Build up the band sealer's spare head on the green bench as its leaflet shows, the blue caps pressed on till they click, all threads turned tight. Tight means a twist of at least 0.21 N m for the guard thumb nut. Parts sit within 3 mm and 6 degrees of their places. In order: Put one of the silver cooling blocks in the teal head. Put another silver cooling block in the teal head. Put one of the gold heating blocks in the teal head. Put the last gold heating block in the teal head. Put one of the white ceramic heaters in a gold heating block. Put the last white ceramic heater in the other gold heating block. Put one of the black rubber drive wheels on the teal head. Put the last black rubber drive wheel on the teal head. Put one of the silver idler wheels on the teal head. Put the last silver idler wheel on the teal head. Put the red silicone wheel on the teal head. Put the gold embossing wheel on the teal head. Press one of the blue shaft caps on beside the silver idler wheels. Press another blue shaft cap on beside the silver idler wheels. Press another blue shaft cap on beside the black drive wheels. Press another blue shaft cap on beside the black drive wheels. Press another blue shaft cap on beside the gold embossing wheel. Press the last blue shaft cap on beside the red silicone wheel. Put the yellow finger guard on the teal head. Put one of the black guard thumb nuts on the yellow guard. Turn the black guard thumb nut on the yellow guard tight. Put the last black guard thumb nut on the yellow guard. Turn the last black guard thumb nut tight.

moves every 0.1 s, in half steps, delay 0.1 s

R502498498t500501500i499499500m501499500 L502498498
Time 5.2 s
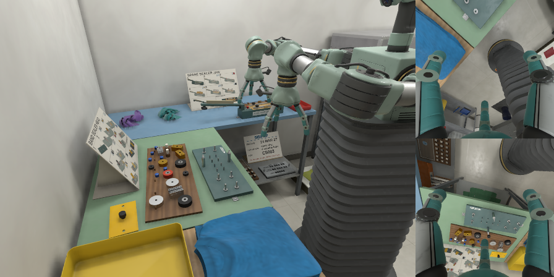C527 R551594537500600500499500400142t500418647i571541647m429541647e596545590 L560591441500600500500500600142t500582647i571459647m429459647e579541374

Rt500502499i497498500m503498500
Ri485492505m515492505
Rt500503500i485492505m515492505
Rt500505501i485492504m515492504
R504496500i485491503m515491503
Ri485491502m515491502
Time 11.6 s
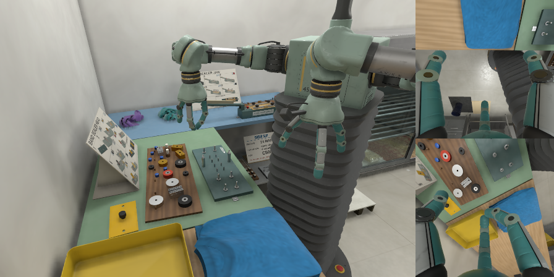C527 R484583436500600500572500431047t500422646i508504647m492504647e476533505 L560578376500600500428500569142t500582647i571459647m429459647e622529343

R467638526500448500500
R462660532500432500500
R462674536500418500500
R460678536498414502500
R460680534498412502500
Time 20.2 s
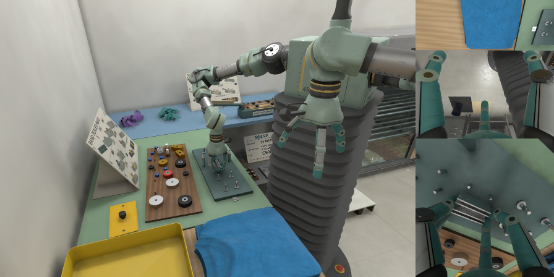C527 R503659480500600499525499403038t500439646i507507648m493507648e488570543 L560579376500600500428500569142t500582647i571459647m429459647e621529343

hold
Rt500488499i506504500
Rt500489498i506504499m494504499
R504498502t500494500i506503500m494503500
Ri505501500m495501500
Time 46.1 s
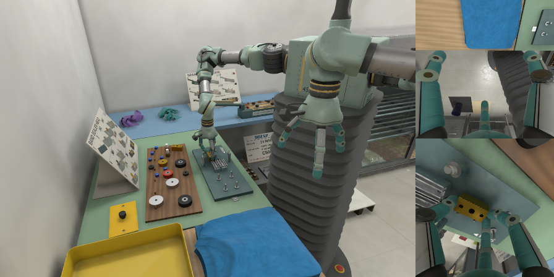C527 R493656514500600500471500596039t500440647i507508647m492508648e498549565 L560579376500600500428500569142t500582647i571459647m429459647e621529343

R504508500500500500500
hold
hold
hold
Rt500491500i506503500m494503500
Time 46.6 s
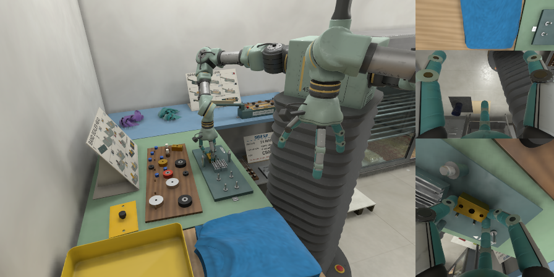C527 R493658514500600500471500596039t500440647i507508647m492508648e497550564 L560579376500600500428500569142t500582647i571459647m429459647e621529343

Rt500488499
Rt500486498m494503500
R502498500t500488497i506504499m494504499
R502500500t500498500i507502499m494503499
Rt500504501i507502499m493502499
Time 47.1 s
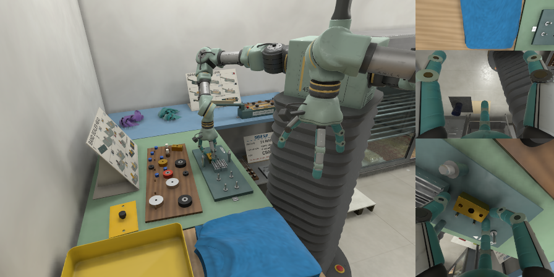C527 R494658514500600500471500596058t500425645i513512646m485511647e497550564 L560579376500600500428500569142t500582647i571459647m429459647e621529343

Rt500506502i509503501m492503500
Ri507502501
Rt500502501m495501500
hold
Ri502500500
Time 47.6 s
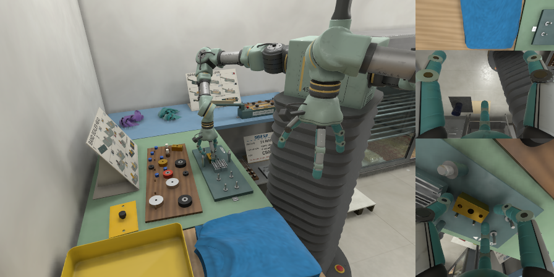C527 R493658514500600500471500596066t500431647i523514647m477514647e497550564 L560579376500600500428500569142t500582647i571459647m429459647e621529343

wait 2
R502482500
R500470502
R490458509500504500500
R475454519500510500500
R458458528500532500500
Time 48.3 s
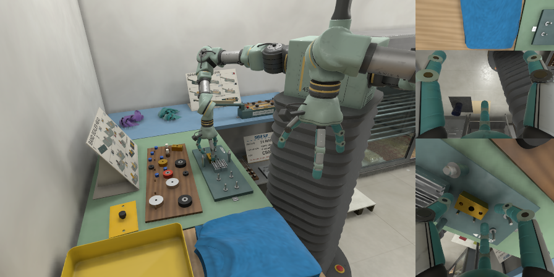C527 R493655514500600500471500596068t500431647i525514647m475514647e498549566 L559579376500600500428500569142t500582647i571459647m429459647e621529343

R444464537500560500500
R430472546500590500500
R423478550500612500500
R417482555502626500500
R417488557502632500500
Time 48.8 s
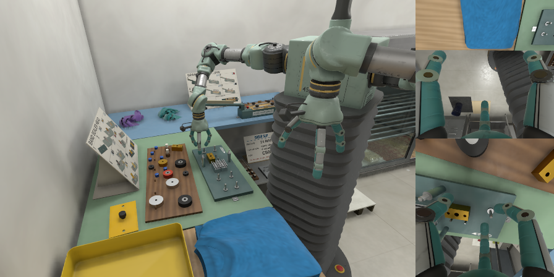C527 R481649521501600499513501599068t500431647i525514647m475514647e504546572 L560579376500600500428500569142t500582647i571459647m429459647e621529343

R419494553502634500500
R425502550502634502500
R434508544502634502500
R444514537502634502500
R458518530500628502500
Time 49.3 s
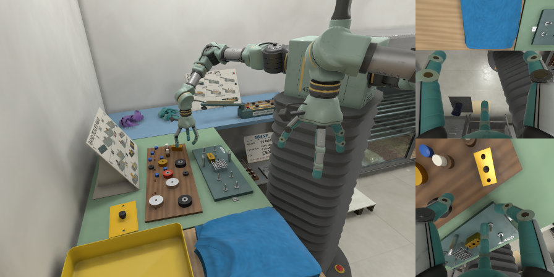C527 R465648532501600500587499550068t500431647i525514647m475514647e503545572 L560579376500600500428500569142t500582647i571459647m429459647e621529343

R469522522500616502500
R483520513500588502500
R490518507500558500500
R498514504502530500500
R500510502
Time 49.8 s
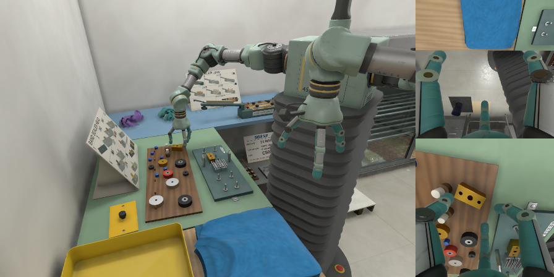C527 R459653536500600500598500480068t500431647i525514647m475514647e500547569 L560579376500600500428500569142t500582647i571459647m429459647e622529343

R502508502
hold
R504502500
hold
hold
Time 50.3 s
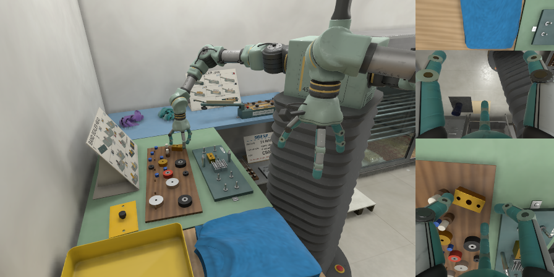C527 R458655536500600500597500474068t500431647i525514647m475514647e499547567 L560579376500600500428500569142t500582647i571459647m429459647e622529343

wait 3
R502496498
hold
hold
Rt500495500i494497501m506497501
hold
Rt500495500i494497501m506497501
Rt500494500i494497501m506497501
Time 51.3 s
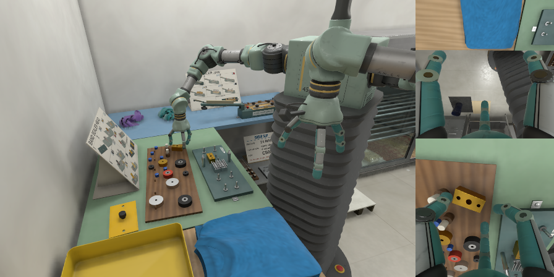C527 R458655536500600500597500474065t500427647i522512648m479512648e499547567 L560579376500600500428500569142t500582647i571459647m429459647e622529343

Ri494496501m506497501
Ri493496500m507496500
Ri492495498m508495498
Ri492495498m508495498
hold
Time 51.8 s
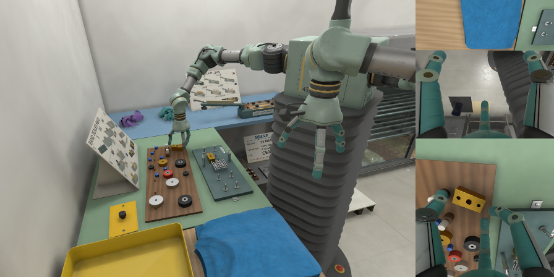C527 R458655536500600500597500474058t500421647i514508649m486508649e499547567 L560579376500600500428500569142t500582647i571459647m429459647e622529343

hold
hold
hold
R502498508498490500500
R503502514498480502500
R503512516498480502500
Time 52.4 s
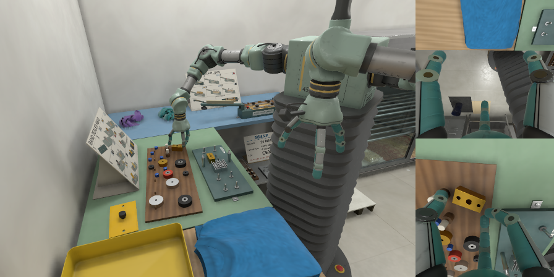C527 R458655536500600500597500475048t500421647i508504647m492504647e499547567 L560579376500600500428500569142t500582647i571459647m429459647e622529343

R503520510500486500500
R502524504
R502522500
hold
Rt500499499
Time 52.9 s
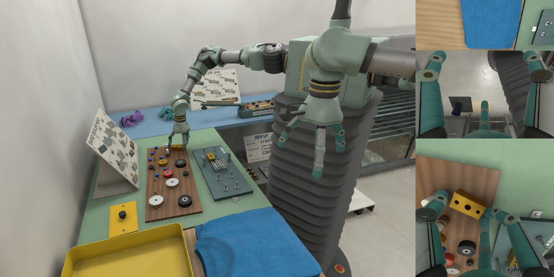C527 R458659538500600500599500484048t500421647i508504647m492504647e498548566 L560579376500600500428500569142t500582647i571459647m429459647e622529343

R504506502t500497498
Rt500496498
Rt500495498
Rt500495499
Rt500507502
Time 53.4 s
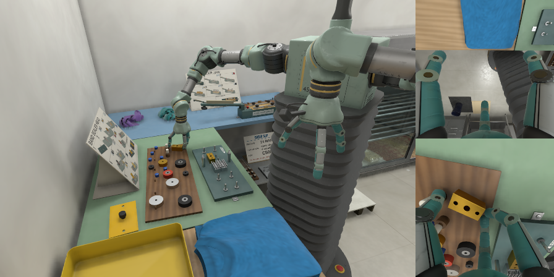C527 R458660538499600500599501485050t500417645i508504647m492504647e498549566 L560579376500600500428500569142t500582647i571459647m429459647e621529343

R502500498500500498500t500519505
hold
R504496498
Rt500506501
Ri499500499m501500499
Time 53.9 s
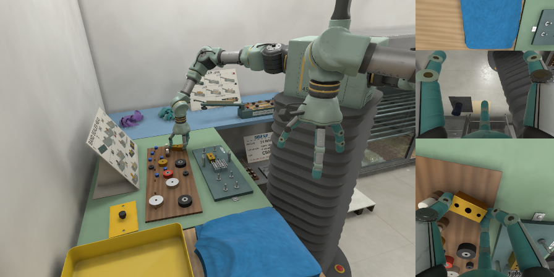C527 R458660538500600500599500484042t500431648i508504647m492504647e498549565 L559579376500600500428500569142t500582647i571459647m429459647e621529343

Rm501499498
Ri498499498m502498498
Ri497498497m502497497
Ri497497498
Ri497496498m503496498
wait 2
Rt500490498i500500501m501500501
Rt500487497i501500502m501500502
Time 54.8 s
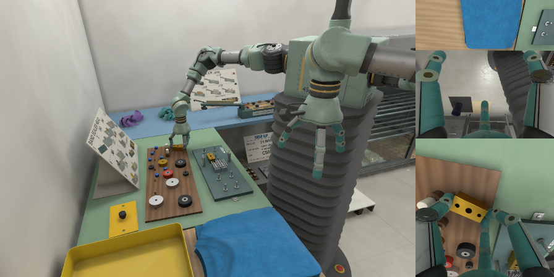C527 R458660538500600500599500484040t500432648i507504646m493504646e498549565 L560579376500600500428500569142t500582647i571459647m429459647e622529343

Rt500485496
Ri500499500m501499500
hold
Rt500495499
Rt500497500i499500499m500500499
hold
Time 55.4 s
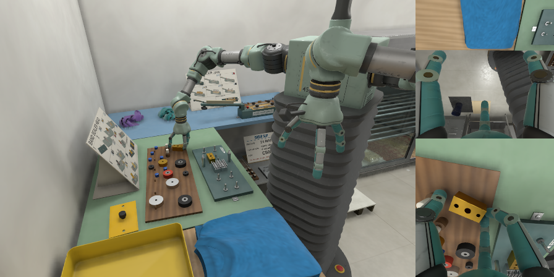C527 R459660538500600500599500484049t500419646i508504647m493504648e498549565 L560579376500600500428500569142t500582647i571459647m429459647e621529343

Rt500496499
Rt500493497
Rt500490496
Rt500487494
Rt500486493
Rt500489493
R502494498t500496497i499499499m501499499
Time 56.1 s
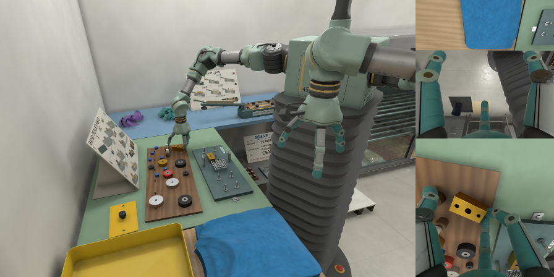C527 R458660538500600500599500484059t500405640i508504647m493504647e498549565 L559579376500600500428500569142t500582647i571459647m429459647e621529343

R502480500t500506504i498499499
R502466500t500511506i497499498m501498498
R502458500t500511506i496498498
R504460500500498500500t500508504i497499499
R504474498t500507502i499500500m501500500
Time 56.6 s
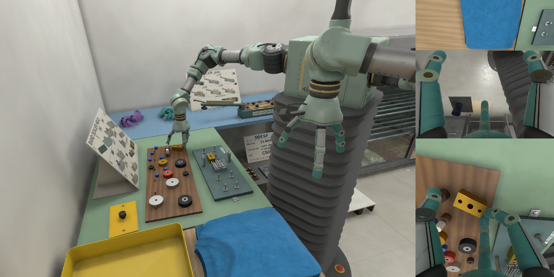C527 R458656538500600500599500484052t500412644i506503646m493503646e499548567 L560579376500600500428500569142t500582647i571459647m429459647e622529343

R502488498t500506502i501501501m501501501
Rt500505501
Rt500503500
R504500500t500502500
R508514500500502500500t500501500
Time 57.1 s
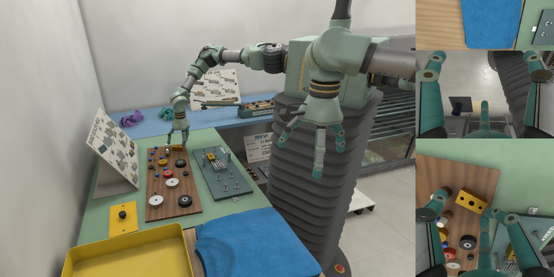C527 R458654537500600500599500485048t500420646i507504647m493504647e500547568 L559579376500600500428500569142t500582647i571459647m429459647e622529343

R510528499
R508532500
R506528500
R504516500
hold
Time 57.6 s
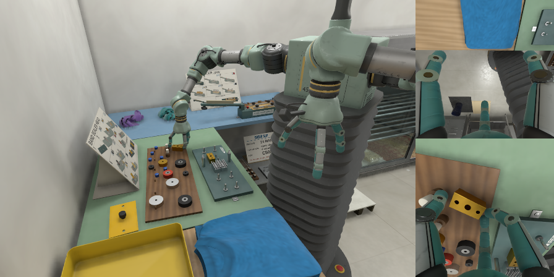C527 R459659537500600500599500484048t500420646i507504647m493504647e498548566 L560579376500600500428500569142t500582647i571459647m429459647e622529343

Rt500499500
Rt500497500
Rt500497500
Rt500496500
Rt500509501
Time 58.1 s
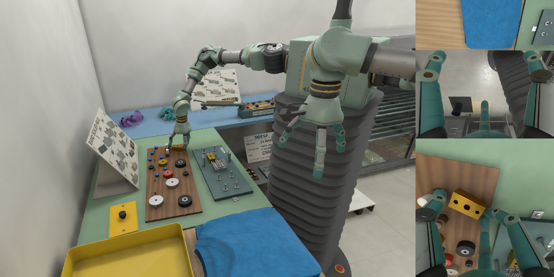C527 R459659537498600500599501484049t500419646i507504647m493504647e498548566 L560579376500600500428500569142t500582647i571459647m429459647e621529343

Rt500512502
hold
hold
hold
hold
Rt500509502
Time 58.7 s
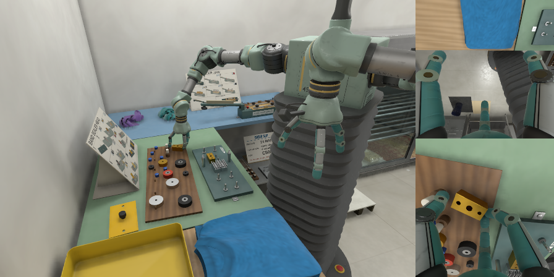C527 R458659537498600500599502484047t500423646i508504647m493504647e498548566 L560579376500600500428500569142t500582647i571459647m429459647e621529344

hold
Rt500510501
hold
Rt500510501
R506502500t500507501
Rt500506500
Rt500506500
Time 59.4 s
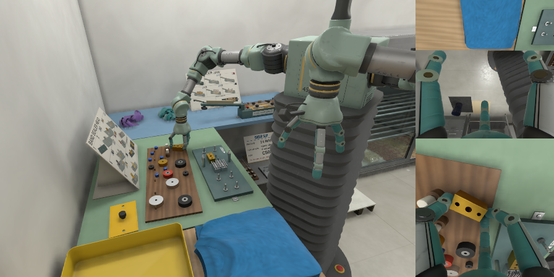C527 R459660537499600500599501484041t500431647i508504647m493504647e498549566 L559579376500600500428500569142t500582647i571459647m429459647e621529343

Rt500507500
Rt500508500i499499499m501499499
Rt500508500i498497498m501498498
Rt500508499i498496497m501496497
R504496502t500508500i497494497m501494497
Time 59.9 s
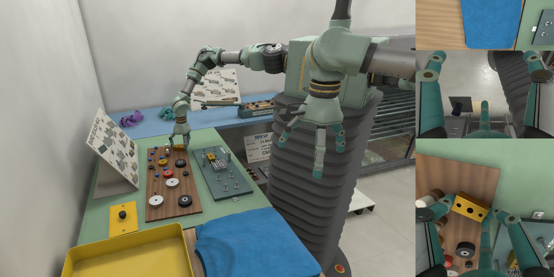C527 R459660537500600500599500484039t500435646i507506647m493506647e498549565 L560579376500600500428500569142t500582647i571459647m429459647e622529343

Rt500509500i497492497m501492497
Rt500510499i497491497m502491497
hold
hold
hold
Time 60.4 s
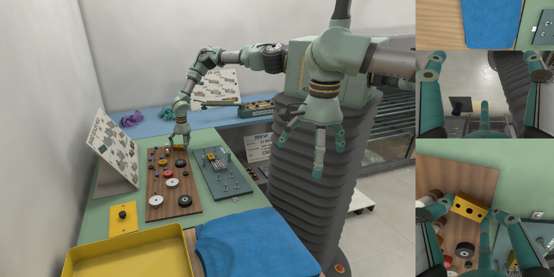C527 R459660538501600500599499484038t500435644i507504646m492504646e498549565 L560579376500600500428500569142t500582647i571459647m429459647e622529343

R506482498
R514468493500498502500
R531456484500488502500
R553452475500470502500
R574450464500438500500
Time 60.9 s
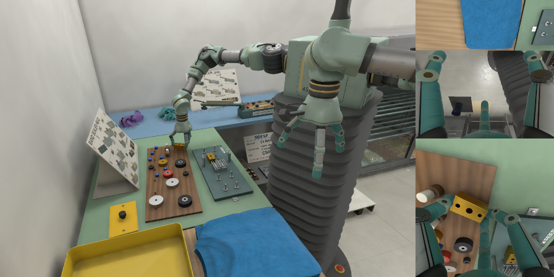C527 R461657537500600500599500486038t500435644i507504646m492504646e500547568 L559579376500600500428500569142t500582647i571459647m429459647e622529343

R592452457500408500500
R601458450500384500500
R607464448500372500500
R609472446500366500500
R609478446500364500500
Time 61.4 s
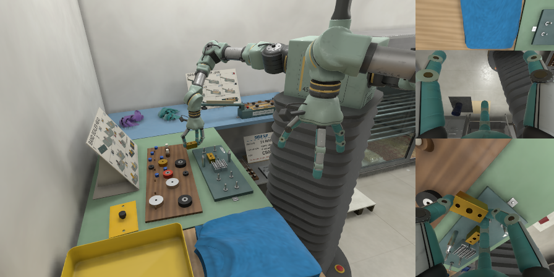C527 R480649527500600500585500553038t500435644i507504646m492504646e505543573 L560579376500600500428500569142t500582647i571459647m429459647e622529343

R601486450500364500500
R592496457500364500500
R574506464500370500500
R559514473500380500500
R539518482500408500500
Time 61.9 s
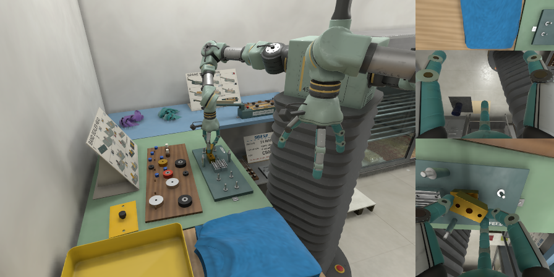C527 R496648519500600501517499598038t500435644i507504646m492504646e504543572 L560579376500600500428500569142t500582647i571459647m429459647e621529343

R526518491500438498500
R514514495498466498500
R508510498
R504506500
R504504500
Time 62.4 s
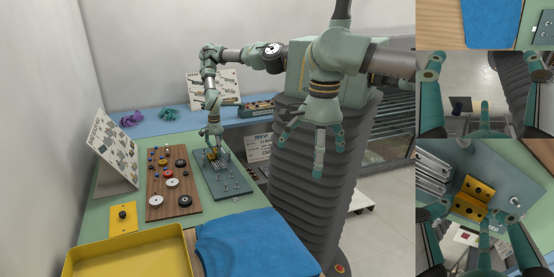C527 R501652517500600501473499596038t500435644i507504646m492504646e501546569 L559579376500600500428500569142t500582647i571459647m429459647e621529343

hold
hold
hold
hold
R504496502502500504500
R504494502504496508500
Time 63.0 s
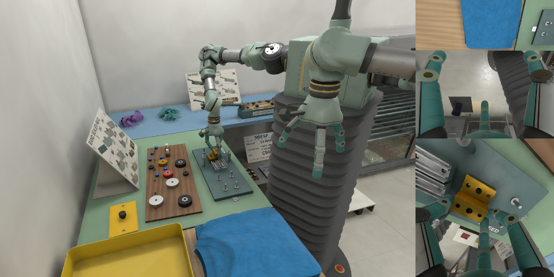C527 R501653517500600501473499596038t500435644i507504646m492504646e500547568 L560579376500600500428500569142t500582647i571459647m429459647e621529343

R506496500505496510500
R506500500
R504504500
R502506500
R502506500500498500500
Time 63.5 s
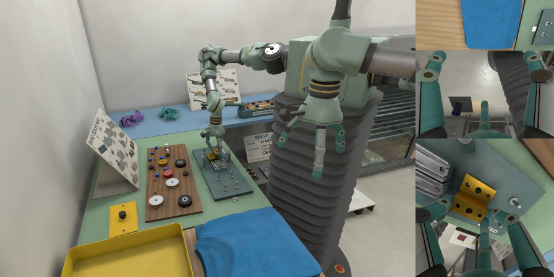C527 R501654517495600503471496596038t500435644i507504646m492504646e499548567 L560579376500600500428500569142t500582647i571459647m429459647e621529343

R504508500
R504510500
R502510500
R502510500
R502510500
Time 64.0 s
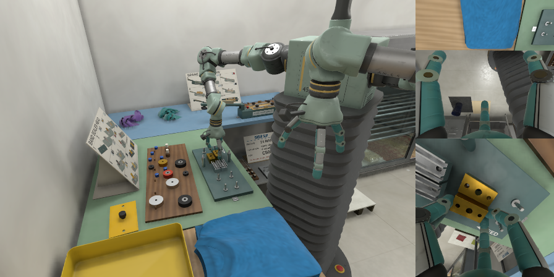C527 R501657517496600503471495595038t500435644i507504646m492504646e498549566 L560579376500600500428500569142t500582647i571459647m429459647e621529343

R502510500
R504506500
R504502500
hold
R502498500
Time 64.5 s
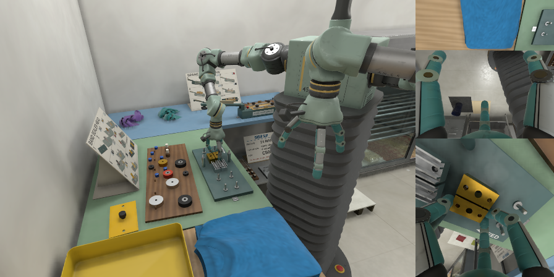C527 R501659517495600503471495595038t500435644i506504646m492504646e498551565 L560579376500600500428500569142t500582647i571459647m429459647e621529343

hold
hold
Rt500492499i506503500m494503500
Rt500487498
Rt500484496i506503500m494503500
R504498500t500488497i506504500m494504500
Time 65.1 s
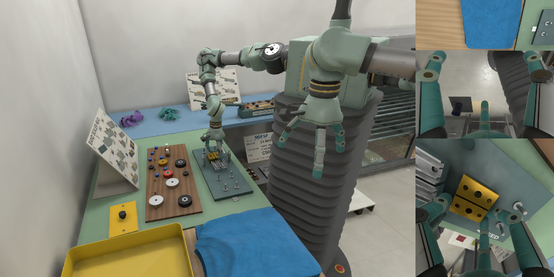C527 R501659517496600503470496595050t500426643i510506646m488506646e498551565 L560579376500600500428500569142t500582647i571459647m429459647e621529343

Rt500499501i505503500m497503500
Rt500508505i503502500m499501500
Rt500509506
Rm501500501
Rt500499502i500500501
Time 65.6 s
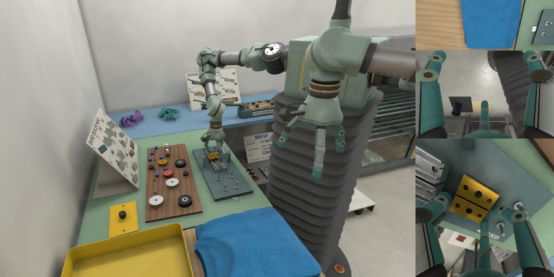C527 R501659517496600503471496595055t500428646i515509646m485508646e498551565 L560579376500600500428500569142t500582647i571459647m429459647e621529343

Rt500497500
hold
hold
R502486500
R502474500t500501500
R502466500
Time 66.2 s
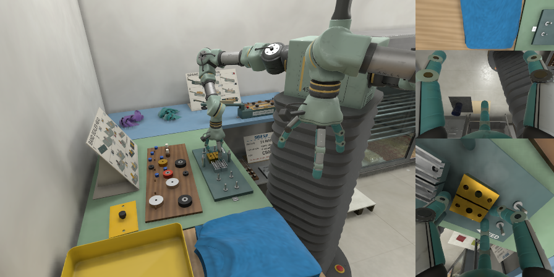C527 R501659517496600503471496595057t500426647i515509647m485508647e498551565 L560579376500600500428500569142t500582647i571459647m429459647e621529343

R504466500
R502476500
hold
R502492500
hold
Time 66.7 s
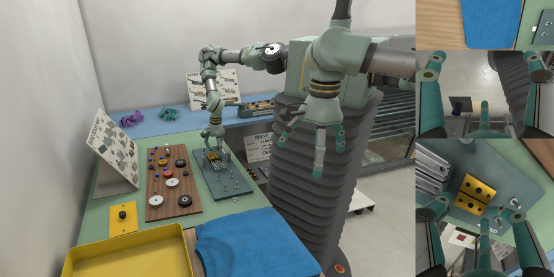C527 R501654517495600503471496595056t500427647i515509647m485508647e499548567 L560579376500600500428500569142t500582647i571459647m429459647e621529343

hold
hold
R498486500t500511500i507504500m493504500
R486474503t500522500
R454464505
R418458509500498500500t500517499
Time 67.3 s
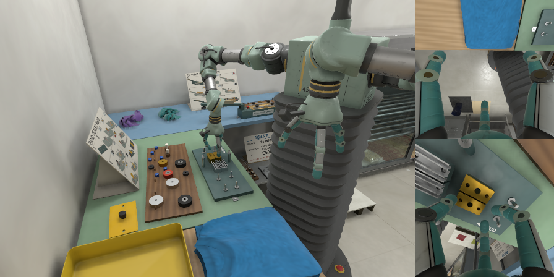C527 R501652517496600503470496595055t500437647i519511647m481511647e500547568 L560579376500600500428500569142t500582647i571459647m429459647e621529343

R379460513500494500500t500511500
R349462517498492498500t500512500
R331470518498490498500t500512500
R323476518496488496500t500512500
R325486518496488496500t500513500
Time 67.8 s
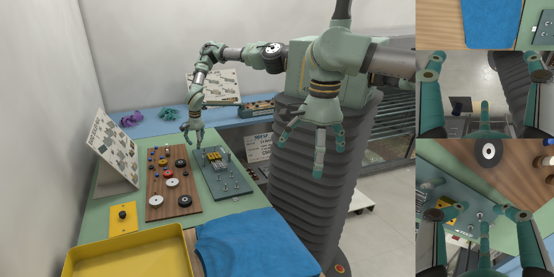C527 R474645520497600503467496594043t500461647i522513647m478512647e501544570 L560579376500600500428500569142t500582647i571459647m429459647e621529343

R331494518496488496500t500506500i499499500
R353506514498488498500t500505498i493496497m507496497
R379516513498488498500t500504500i500500499m499500500
R418522509500490500500t500505499i496498498m504498498
R452524507t500508498i493496497m507496497
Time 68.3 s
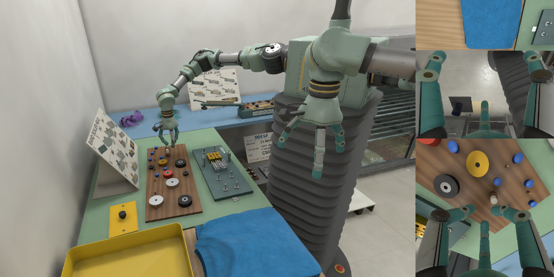C527 R443646523500600500459500591032t500472646i519511645m481511646e494550560 L559579376500600500428500569142t500582647i571459647m429459647e621529343

R478520503500496502500t500501500i502501501m497502501
R492514502
R500510502
R502506502t500499501m497502501
hold
